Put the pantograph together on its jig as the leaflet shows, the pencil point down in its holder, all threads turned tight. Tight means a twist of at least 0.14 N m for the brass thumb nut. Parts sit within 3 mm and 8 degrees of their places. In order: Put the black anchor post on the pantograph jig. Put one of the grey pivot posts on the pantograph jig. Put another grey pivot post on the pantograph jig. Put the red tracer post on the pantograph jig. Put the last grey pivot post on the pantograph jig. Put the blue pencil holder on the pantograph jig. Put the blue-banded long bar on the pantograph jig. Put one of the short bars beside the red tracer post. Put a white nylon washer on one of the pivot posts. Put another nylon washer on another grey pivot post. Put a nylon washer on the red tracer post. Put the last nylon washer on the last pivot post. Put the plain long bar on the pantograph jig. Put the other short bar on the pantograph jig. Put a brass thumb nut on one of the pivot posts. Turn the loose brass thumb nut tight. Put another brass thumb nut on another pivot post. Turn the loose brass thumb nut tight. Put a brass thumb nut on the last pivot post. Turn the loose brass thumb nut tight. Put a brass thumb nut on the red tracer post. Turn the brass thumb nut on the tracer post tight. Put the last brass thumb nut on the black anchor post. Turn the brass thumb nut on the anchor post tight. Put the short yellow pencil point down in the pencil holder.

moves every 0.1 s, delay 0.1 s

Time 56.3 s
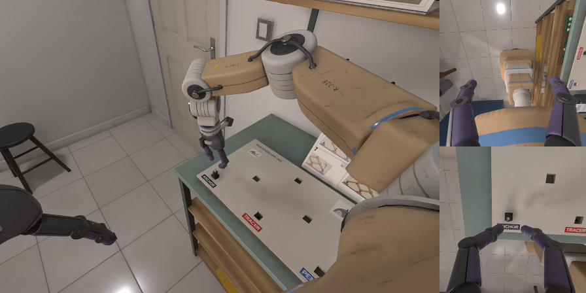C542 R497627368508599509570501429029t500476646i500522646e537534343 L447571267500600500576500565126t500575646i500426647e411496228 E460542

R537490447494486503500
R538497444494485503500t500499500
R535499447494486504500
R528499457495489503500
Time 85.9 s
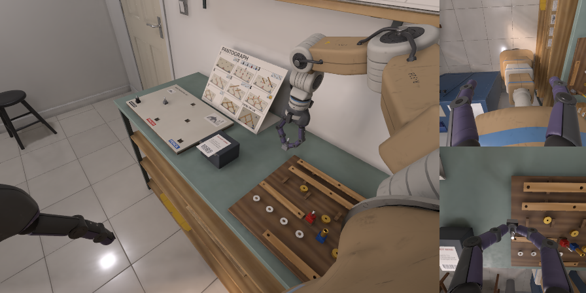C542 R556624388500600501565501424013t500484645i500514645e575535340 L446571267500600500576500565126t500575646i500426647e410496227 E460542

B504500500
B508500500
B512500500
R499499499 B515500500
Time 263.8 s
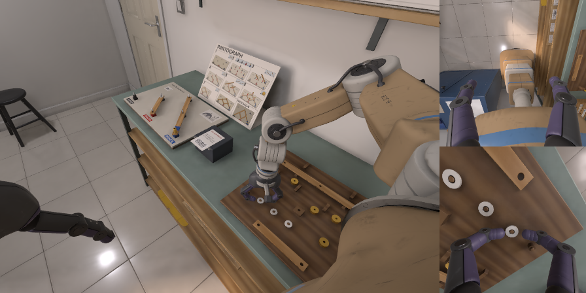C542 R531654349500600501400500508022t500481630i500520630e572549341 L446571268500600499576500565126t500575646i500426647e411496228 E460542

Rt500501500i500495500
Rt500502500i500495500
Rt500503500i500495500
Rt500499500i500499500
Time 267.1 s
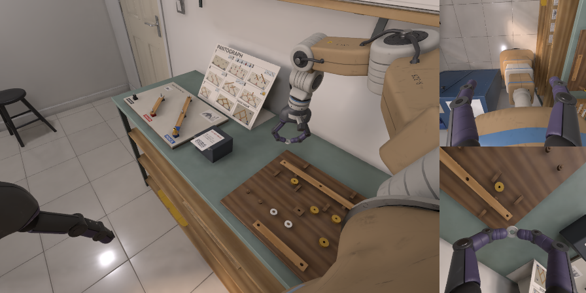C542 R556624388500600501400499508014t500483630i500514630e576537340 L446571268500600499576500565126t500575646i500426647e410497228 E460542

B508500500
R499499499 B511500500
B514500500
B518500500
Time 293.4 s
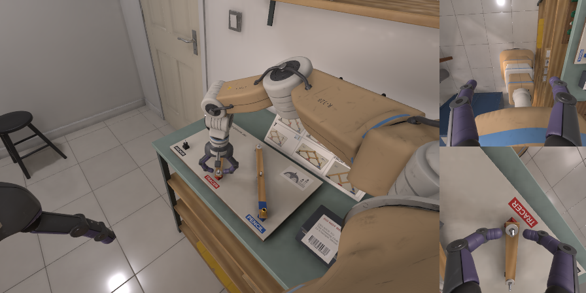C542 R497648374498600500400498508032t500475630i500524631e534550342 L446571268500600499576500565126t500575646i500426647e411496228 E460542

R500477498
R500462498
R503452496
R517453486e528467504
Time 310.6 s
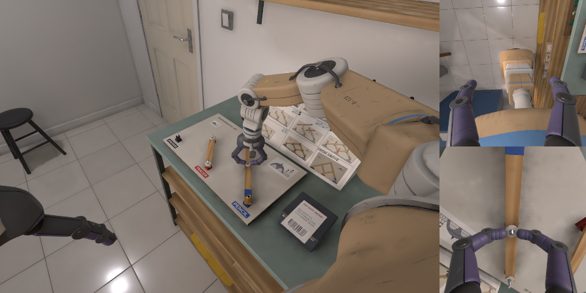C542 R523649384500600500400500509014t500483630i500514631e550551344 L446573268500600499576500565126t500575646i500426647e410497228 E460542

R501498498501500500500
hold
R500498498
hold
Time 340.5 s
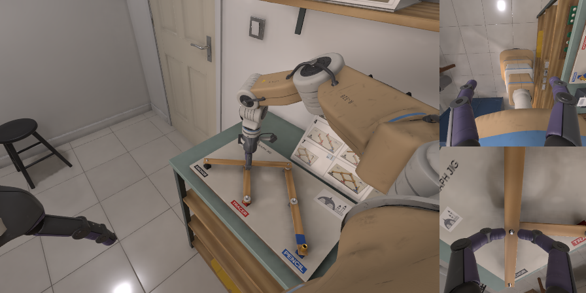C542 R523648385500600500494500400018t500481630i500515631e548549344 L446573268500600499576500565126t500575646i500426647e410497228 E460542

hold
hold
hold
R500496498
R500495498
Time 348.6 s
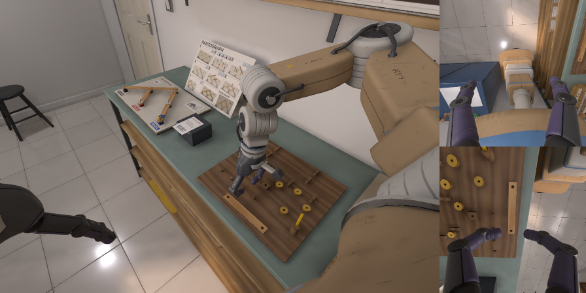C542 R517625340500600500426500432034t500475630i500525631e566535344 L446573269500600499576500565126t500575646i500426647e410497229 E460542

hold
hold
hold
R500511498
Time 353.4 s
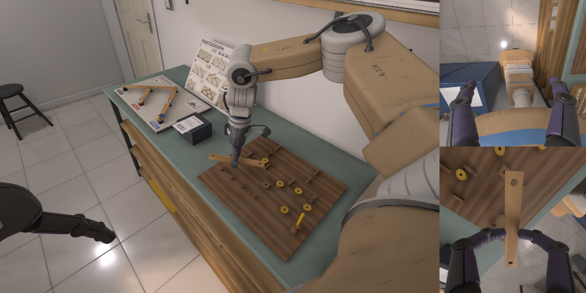C542 R510624369499600499487499401017t500481631i500515631e553532344 L446572268500600499576500565126t500575646i500426647e411497228 E460542

hold
hold
hold
R500498499
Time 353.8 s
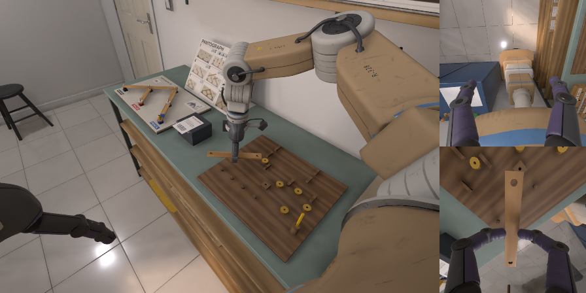C542 R510624372499600500494500400017t500481631i500515631e551532344 L446572268500600499576500565126t500575646i500426647e411497228 E460542

B502500500
B506500500
B510500500
B513500500
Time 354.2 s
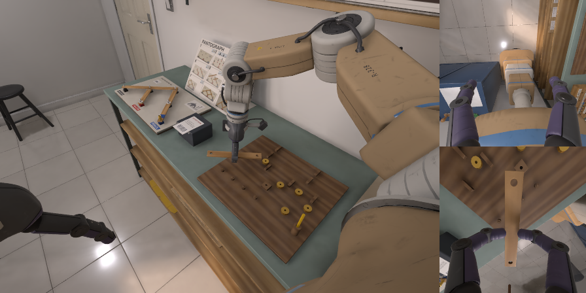C542 R509624372499600500494500400017t500481631i500515632e551532345 L446572268500600499576500565126t500575646i500426647e410497228 E460542

B515500500
L500499498 B518500500
B522500500
B525500500
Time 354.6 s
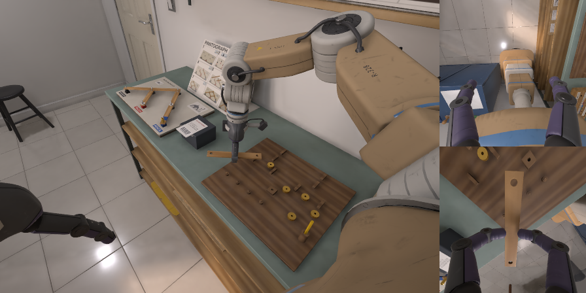C542 R509624372499600500494500400017t500481631i500515632e551532345 L446572268500600499576500565126t500575646i500426647e410497228 E460542

B527500500
B531500500
B533500500
B535500500
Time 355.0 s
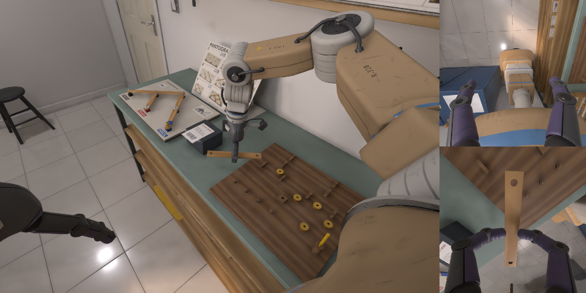C542 R510624372499600500494500400017t500481631i500515632e551532344 L446572268500600499576500565126t500575646i500426647e410497228 E460542

B538500500
B540500500
B541500500
B543500500
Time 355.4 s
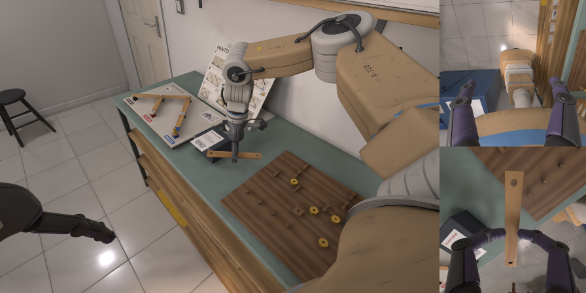C542 R510624372499600500494500400017t500481631i500515632e551532344 L446572268500600499576500565126t500575646i500426647e410497228 E460542

B544500500
R500498498 B545500500
B547500500
B548500500
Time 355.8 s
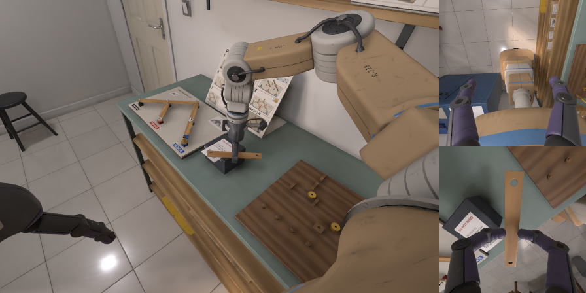C542 R510624372499600500494500400017t500481631i500515632e551532344 L446572268500600499576500565126t500575646i500426647e410497228 E460542

B549500500
B549500500
B549500500
B549500500
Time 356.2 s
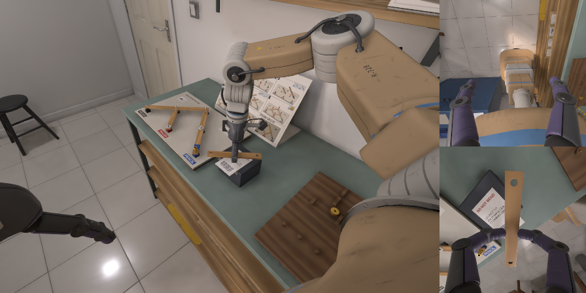C542 R510624372499600500494500400017t500481631i500515632e551532344 L446572268500600499576500565126t500575646i500426647e411497228 E460542

B548500500
B548500501
B548500501
Ri500492495 B547500500
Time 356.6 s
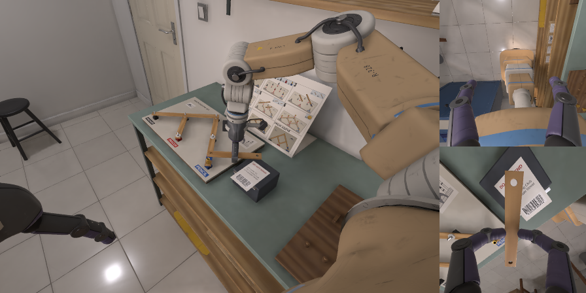C542 R510624372499600500494500400017t500481631i500515632e551532344 L446572268500600499576500565126t500575646i500426647e411497228 E460542

B545500500
B545500500
B542500500
B540501500
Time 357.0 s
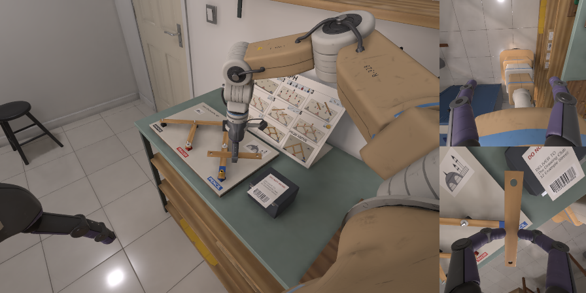C542 R510624372499600500494500400017t500481631i500515631e552532344 L446572268500600499576500565126t500575646i500426647e411497228 E460542

B539501500
B537500500
B534500500
B532500500
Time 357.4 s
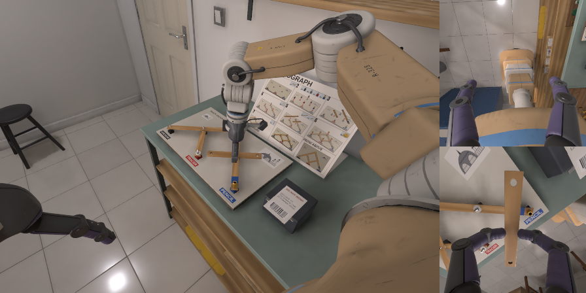C542 R510624372499600500494500400017t500481631i500515631e552532344 L446572268500600499576500565126t500575646i500426647e411497228 E460542

B529500500
B526500500
B524500500
B522500500
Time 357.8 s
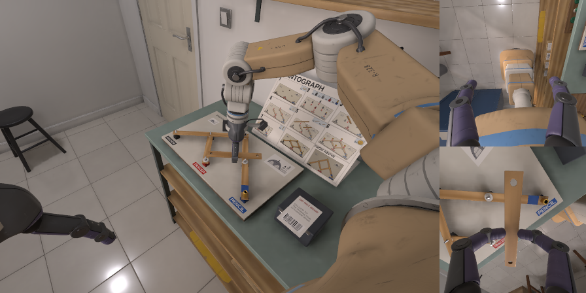C542 R510624372499600500494500400017t500481631i500515631e552532344 L446572268500600499576500565126t500575646i500426647e411497228 E460542

B518500500
B515500500
B511500500
B508500500
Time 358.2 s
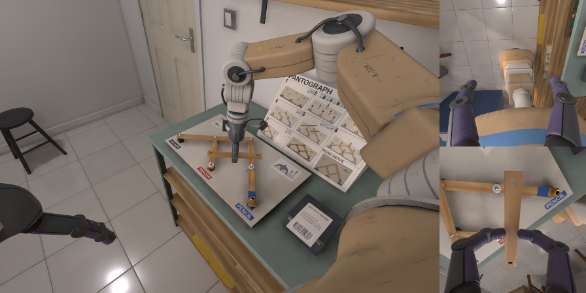C542 R510624372499600500494500400017t500481631i500515631e552532344 L446572268500600499576500565126t500575646i500426647e411497228 E460542

B505500500
hold
hold
hold
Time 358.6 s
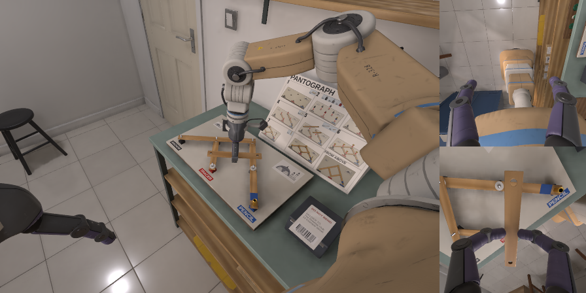C542 R510624372499600500494500400017t500481631i500515631e552532344 L446572268500600499576500565126t500575646i500426647e411497228 E460542

R499506499
R498514501
R497523503
R496528503500500499500
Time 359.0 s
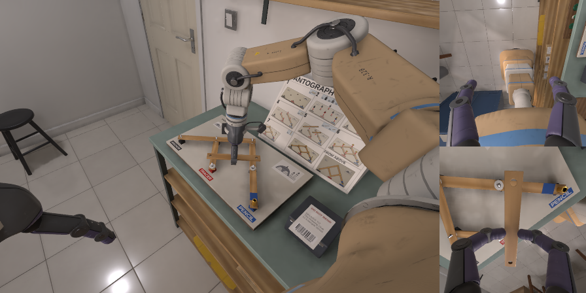C542 R509630373499600500494500400017t500481631i500515631e549535345 L446572268500600499576500565126t500575646i500426647e411497228 E460542

R497525502
R497518501
R499508500
hold
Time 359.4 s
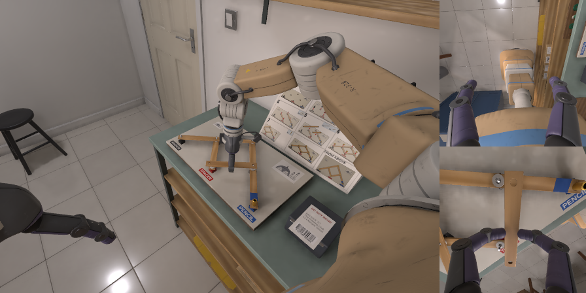C542 R508639374501600499494500400017t500481631i500515631e544541344 L446572268500600499576500565126t500575646i500426647e411497228 E460542

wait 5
R500498499
hold
hold
Rt500505497i500493497
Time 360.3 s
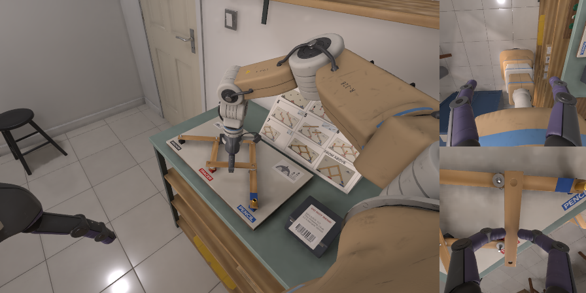C542 R508639374500600500494500400017t500481631i500515631e545541344 L446572268500600499576500565126t500575646i500426647e411497228 E460542

hold
R501498502
R504499510
R505501514
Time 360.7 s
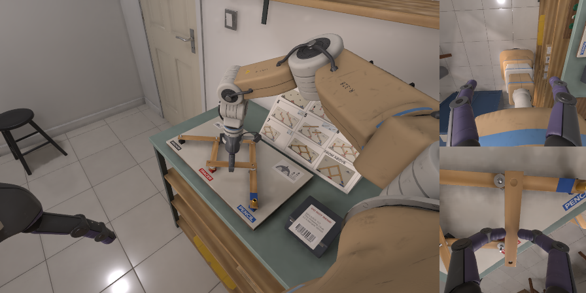C542 R509639377500600500494500400017t500481631i500515631e544541345 L446572268500600499576500565126t500575646i500426647e411497228 E460542

R504503513
R503506508
R501508502
R501509499
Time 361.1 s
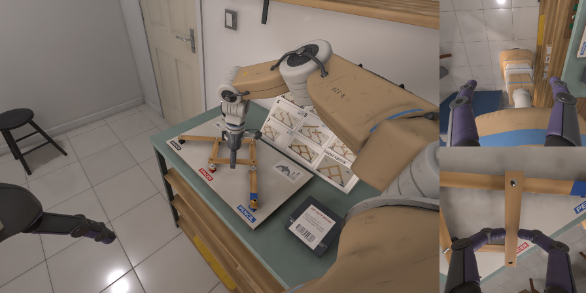C542 R510642381500600499494499400017t500481631i500515631e540544344 L446572268500600499576500565126t500575646i500426647e411497228 E460542

R501509498
R501507498
hold
hold
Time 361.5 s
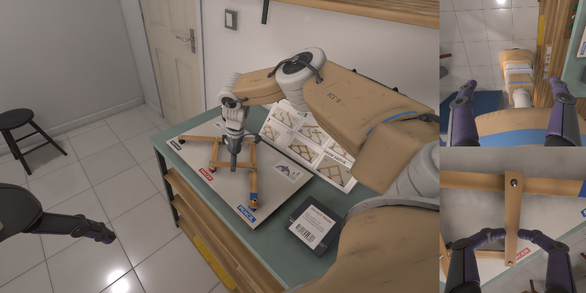C542 R510646381500600500494500400017t500481631i500515631e540547344 L446572268500600499576500565126t500575646i500426647e411497228 E460542

hold
R500498498
R499499498500501500500
R499502498
R500503498
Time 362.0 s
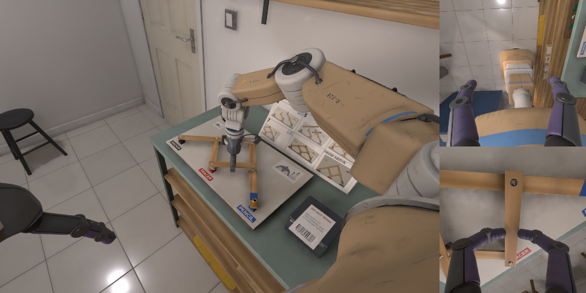C542 R509646381500600500493500400017t500481631i500515631e539547344 L446572268500600499576500565126t500575646i500426647e411497228 E460542

hold
hold
hold
hold
R500496498
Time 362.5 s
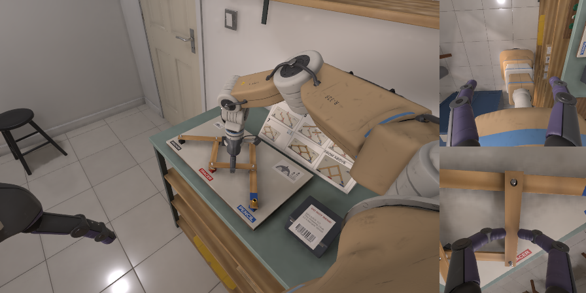C542 R510647381500600500493500400017t500481631i500515631e539548343 L446572268500600499576500565126t500575646i500426647e411497228 E460542

R501495498
R501495498500499500500
R501497498
R500501498
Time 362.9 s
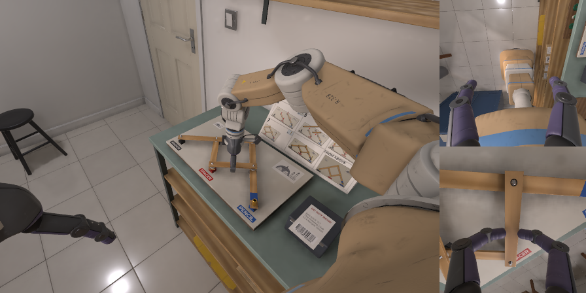C542 R510646381500600500494500400017t500481631i500515631e539547344 L446572268500600499576500565126t500575646i500426647e411497228 E460542

R500503497
R500502497
hold
hold
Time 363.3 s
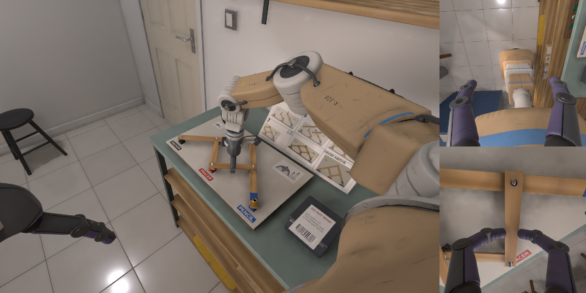C542 R510648381500600499494500400017t500481631i500515631e539548343 L446572268500600499576500565126t500575646i500426647e411497228 E460542

R501498498
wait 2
Rt500502499i500496498
Rt500499500i500499500
Rt500498500i500502500
Rt500496500i500505500
Rt500492500i500511500
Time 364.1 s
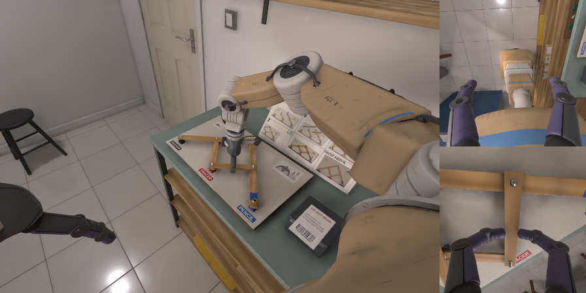C542 R510648381500600499494500400021t500479631i500517631e539548343 L446572268500600499576500565126t500575646i500426647e411497228 E460542

Rt500495500i500509500
Ri500505499
Rt500500499
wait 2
R500493498
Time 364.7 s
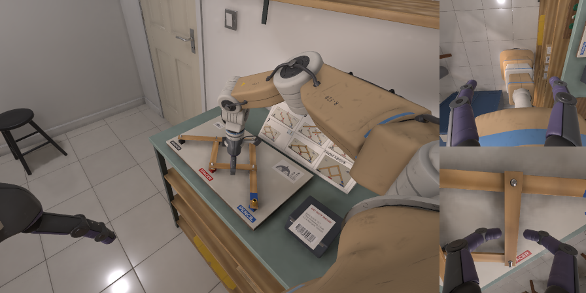C542 R510648381500600500494500400034t500474630i500525631e539548343 L446572268500600499576500565126t500575646i500426647e411497228 E460542

R500485498
R500474498
R501464498
R501462498
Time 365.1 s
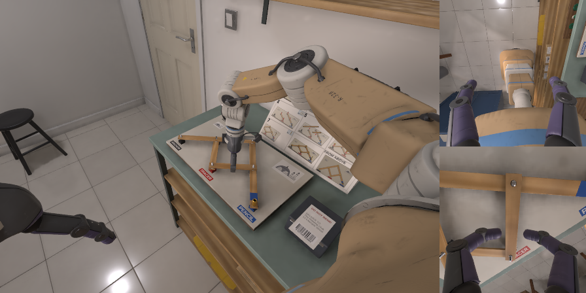C542 R510640381500600500494500400034t500474630i500525630e542542344 L446572268500600499576500565126t500575646i500426647e411497228 E460542

R500469498
R500480498
R500490498
hold
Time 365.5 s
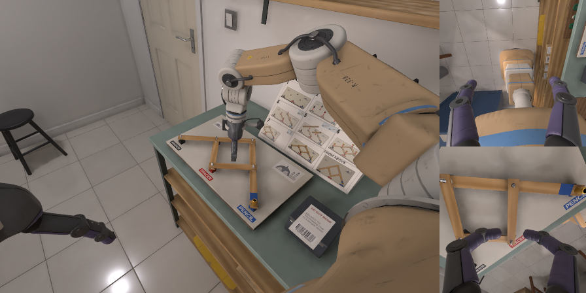C542 R510630381500600500494500400034t500474630i500525630e544537344 L446572268500600499576500565126t500575646i500426647e411497228 E460542

hold
Rt500500501
Rt500495506i500506506
Rt500483514i500521515
Rt500468516i500538516
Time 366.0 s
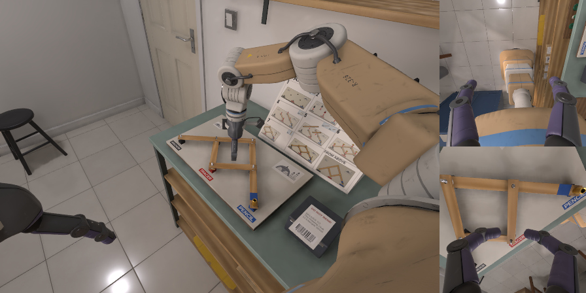C542 R510630381500600500494500400048t500467637i500533638e544537344 L446572268500600499576500565126t500575646i500426647e411497228 E460542

Rt500463510i500540509
Rt500473503
Rt500483499i500513499
hold
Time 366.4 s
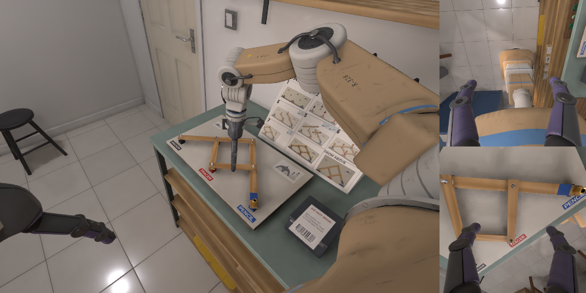C542 R510630381500600499494500400126t500426647i500574647e543537344 L446572268500600499576500565126t500575646i500426647e411497228 E460542

Rt500497499
R501496497
R505489496500499500500
R512482494500497500500t500505500i500494500
R529485487500493500500t500512500i500488500
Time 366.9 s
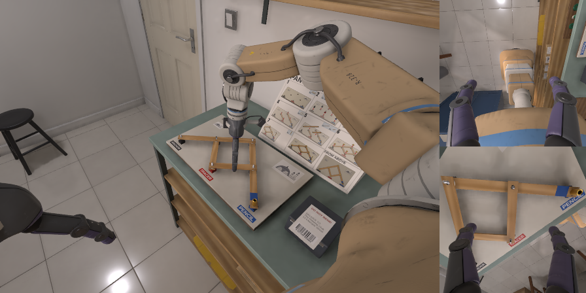C542 R512626380500600500496500400126t500427646i500573647e547534344 L446572268500600499576500565126t500575646i500426647e411497228 E460542

R546492480500488500500
R557497476500486500500t500509499i500490499
R559498475500485500500t500506499i500490499
R558498476499485500500t500505500i500489500
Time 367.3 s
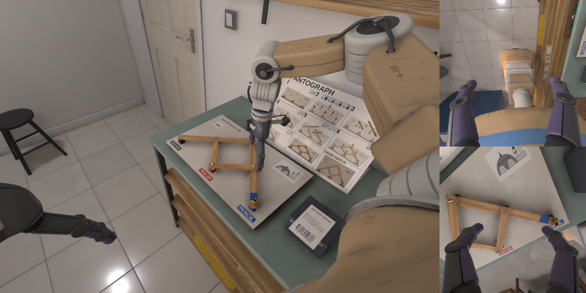C542 R534625372500600501515501401100t500441646i500558647e572532341 L446572268500600499576500565126t500575646i500426647e410497228 E460542

R551498478499486500500t500506500i500488500
R541499481499489500500t500507500i500488500
R528499486500493499500t500508500i500488500
R514499493500496499500t500508500i500488500
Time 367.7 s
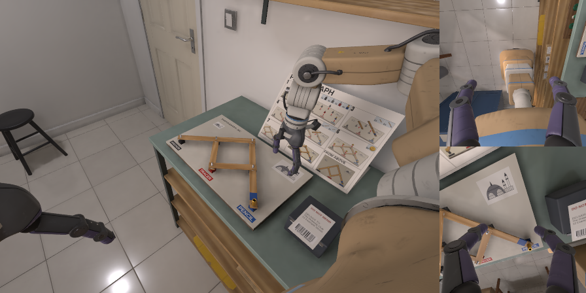C542 R551625365499600500531500405077t500449646i500543647e589536333 L446572268500600499576500565126t500575646i500426647e410497228 E460542

Rt500507500i500488500
Rt500507500i500488500
Rt500508500i500494500
Rt500510500i500495500
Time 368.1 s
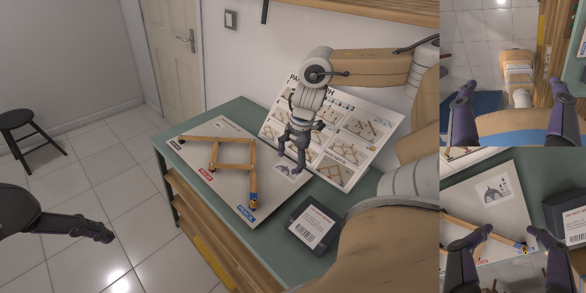C542 R552625365500600500532500405055t500458646i500531647e590536333 L446572268500600499576500565126t500575646i500426647e410497228 E460542

R501498498t500512500i500496500
Rt500508500i500499500
Rt500503500i500493499
Rt500502500i500498500
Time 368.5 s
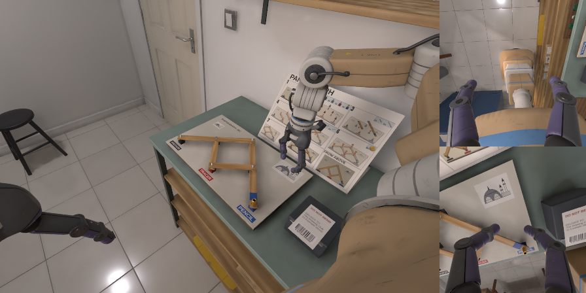C542 R552625365500600500532500405041t500469646i500527647e590536333 L446572268500600499576500565126t500575646i500426647e410497228 E460542

Rt500503499i500497499
Rt500501500i500501500 B496500500
Rt500504499i500495499 B488500500
Rt500500501i500501500 B480500500
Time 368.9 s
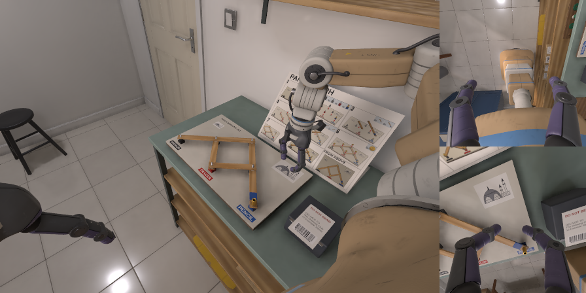C542 R553625364500600500532500405036t500471646i500524646e591536332 L446572268501600499576500565126t500575646i500426647e411497227 E460542

Rt500502500 B473500500
Ri500503501 B466500500
Rt500501500 B458500500
B453500500
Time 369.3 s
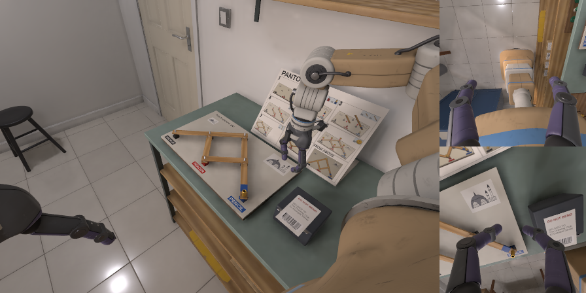C542 R553625364500600500532500405036t500473646i500526647e591536332 L446572268500600499576500565126t500575646i500426647e410497227 E460542

B447500500
R500498498 B442500500
B436500500
B432500500
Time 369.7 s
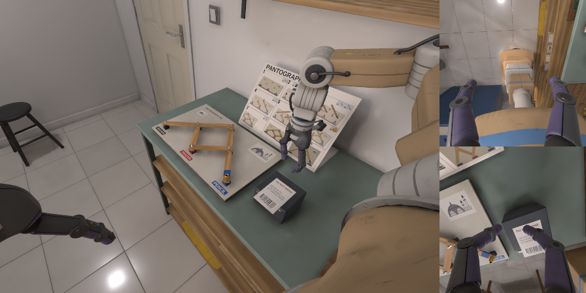C542 R553625364500600500532500405036t500473646i500526647e591536332 L446572268500600499576500565126t500575646i500426647e411497227 E460542

B429500500
B427500500
B424500500
B424500500
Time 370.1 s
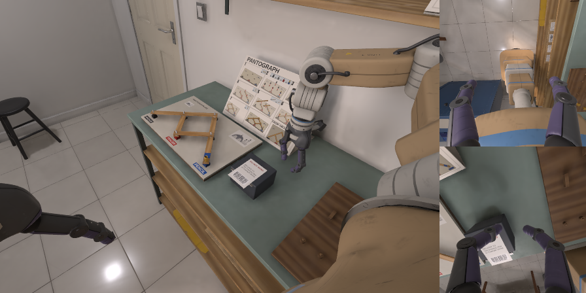C542 R552625365500600500532500405036t500473646i500526647e591536333 L446572268500600499576500565126t500575646i500426647e410497228 E460542

B425500500
B425500500
B428500500
B431500500
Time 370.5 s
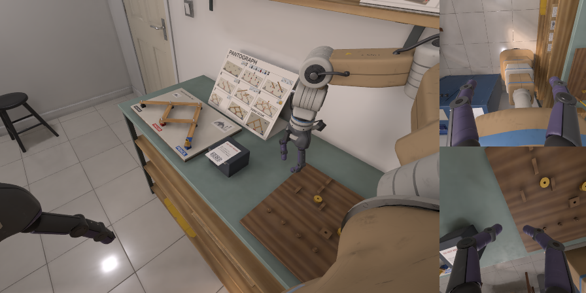C542 R552625365500600500532500405036t500473646i500526647e590536333 L446572268500600499576500565126t500575646i500426647e410497228 E460542

B435500500
B437500500
B442500500
B447500500
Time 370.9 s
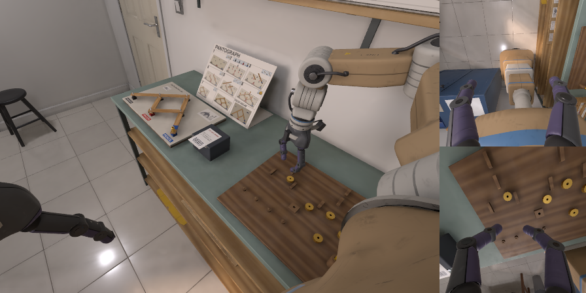C542 R552625365500600500532500405036t500473646i500526647e590536333 L446572268500600499576500565126t500575646i500426647e410497228 E460542

B455500500
B460500500
B466500501
B475500500
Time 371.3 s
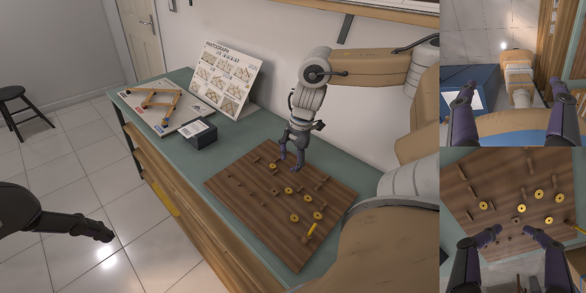C542 R552625365500600500532500405036t500473646i500526647e589536334 L445572269500600499576500565126t500575646i500426647e410497229 E460542

B482500500
B489500500
hold
hold
